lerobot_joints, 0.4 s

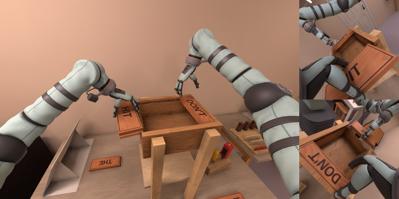R joints 89 50 -49 54 151 -143 -8, 538 -279 1342, 2 -39 -92, -3 92 -39, 72, tips 13 -3 104, 17 82 106, 4 81 105. L joints 76 33 -38 84 121 -102 12, 486 11 1288, 1 0 -100, -16 99 0, 80, tips 12 7 104, 18 -86 105, 3 -84 106. Torso joints 423. Base. Head -10 30. Camera 87 -16 1581, 85 -15 -51, -17 -99 0
{"right_j1.pos": 89.4, "right_j2.pos": 50.3, "right_j3.pos": -48.8, "right_j4.pos": 54.5, "right_j5.pos": 151.1, "right_j6.pos": -142.7, "right_j7.pos": -8.1, "right_grip.pos": 89, "right_thumb_x.pos": 12.8, "right_thumb_y.pos": -3.2, "right_thumb_z.pos": 104.5, "right_index_x.pos": 17.3, "right_index_y.pos": 81.6, "right_index_z.pos": 105.5, "right_middle_x.pos": 3.8, "right_middle_y.pos": 81.1, "right_middle_z.pos": 105.5, "left_j1.pos": 76.0, "left_j2.pos": 32.6, "left_j3.pos": -38.0, "left_j4.pos": 83.9, "left_j5.pos": 121.0, "left_j6.pos": -102.1, "left_j7.pos": 12.4, "left_grip.pos": 99, "left_thumb_x.pos": 12.4, "left_thumb_y.pos": 7.3, "left_thumb_z.pos": 104.2, "left_index_x.pos": 17.6, "left_index_y.pos": -86.3, "left_index_z.pos": 105.2, "left_middle_x.pos": 3.4, "left_middle_y.pos": -84.0, "left_middle_z.pos": 105.8, "t1.pos": 423.3, "forward.pos": 0.0, "left.pos": 0.0, "turn_left.pos": 0.0, "pan.pos": -9.8, "tilt.pos": 30.1}

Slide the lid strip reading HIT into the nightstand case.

{"right_j1.pos": 89.4, "right_j2.pos": 50.4, "right_j3.pos": -48.8, "right_j4.pos": 54.5, "right_j5.pos": 151.1, "right_j6.pos": -142.7, "right_j7.pos": -8.1, "right_grip.pos": 89, "right_thumb_x.pos": 12.7, "right_thumb_y.pos": -3.1, "right_thumb_z.pos": 104.5, "right_index_x.pos": 17.2, "right_index_y.pos": 80.8, "right_index_z.pos": 105.5, "right_middle_x.pos": 3.7, "right_middle_y.pos": 80.6, "right_middle_z.pos": 105.5, "left_j1.pos": 75.2, "left_j2.pos": 32.4, "left_j3.pos": -38.2, "left_j4.pos": 83.6, "left_j5.pos": 122.0, "left_j6.pos": -102.0, "left_j7.pos": 12.3, "left_grip.pos": 81, "left_thumb_x.pos": 13.6, "left_thumb_y.pos": -16.9, "left_thumb_z.pos": 107.2, "left_index_x.pos": 17.0, "left_index_y.pos": -73.4, "left_index_z.pos": 108.1, "left_middle_x.pos": 3.5, "left_middle_y.pos": -76.1, "left_middle_z.pos": 105.9, "t1.pos": 423.3, "forward.pos": 0.0, "left.pos": 0.0, "turn_left.pos": 0.0, "pan.pos": -9.8, "tilt.pos": 30.1}
